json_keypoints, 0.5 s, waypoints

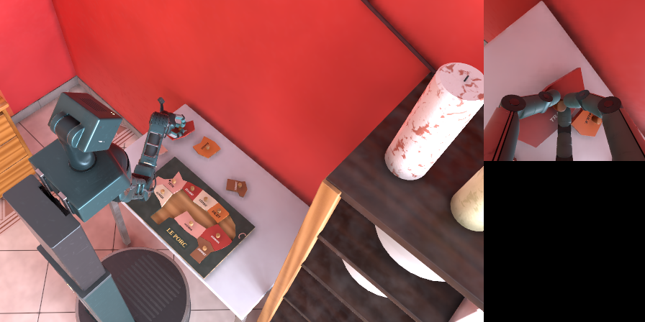R 563 238 65, 63 -15 -76, 17 -93 32, 10, tips 0 -15 152, 7 4 149, -14 8 152. Base. Camera -202 -645 1736, 42 30 -86, 68 -73 8
{"arm": {"points": [487.3, 255.7, 156.6, 560.1, 252.1, 60.2, 565.3, 224.0, 69.8], "thumb": [0.0, -15.3, 151.7], "index": [7.2, 4.1, 148.5], "middle": [-14.4, 8.3, 152.0]}, "base": [0.0, 0.0, 0.000]}

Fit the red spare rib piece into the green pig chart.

{"arm": {"points": [444.7, 189.9, 167.0, 511.0, 157.6, 71.8, 508.0, 138.9, 78.2], "thumb": [0.0, -5.3, 146.8], "index": [2.2, 1.2, 145.5], "middle": [-1.3, 0.3, 144.1]}, "base": [-0.2, 0.0, 0.000]}
